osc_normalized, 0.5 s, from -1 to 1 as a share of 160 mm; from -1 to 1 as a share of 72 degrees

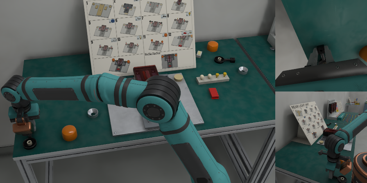R 485 720 21, 0 0 -100, -3 -100 0, 23. Base. Camera -447 483 1035, 71 -17 -68, -23 -97 1

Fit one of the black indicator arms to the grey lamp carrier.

[0.107, -0.243, 0.380, -0.002, 0.002, -0.109, 1.00, 0.000, 0.000, 0.000]
